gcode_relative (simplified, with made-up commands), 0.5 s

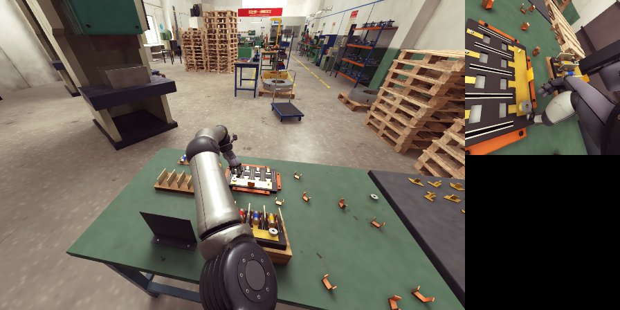R 148 -621 930, 0 0 -100, -72 70 0, 40, tips 12 13 105, 20 65 105, 6 66 105, -8 34 55. Base. Head -80 38. Camera 65 -88 1456, 14 -78 -62, -98 -17 0

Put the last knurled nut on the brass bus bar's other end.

G91 G1 X0.4 Y-0.2 Z-0.1 A0.0 B0.1 C0.0 S40.1
M100 (base) -58.7 1.1 -0.1
